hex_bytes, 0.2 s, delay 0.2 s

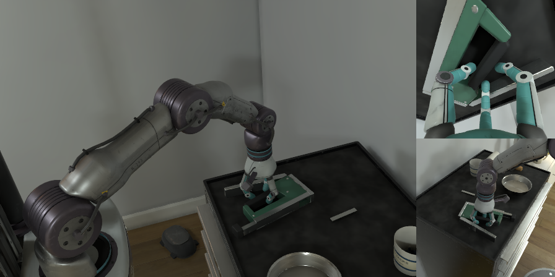R 48 813 895, 0 100 0, -57 0 82, 35, tips 0 -25 123, 21 12 123, -21 12 123. Camera 837, -6 57 82, 99 11 0

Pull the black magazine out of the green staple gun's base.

800800800800800800B3880081A7FA7DE7EB7FF81E7F77FE
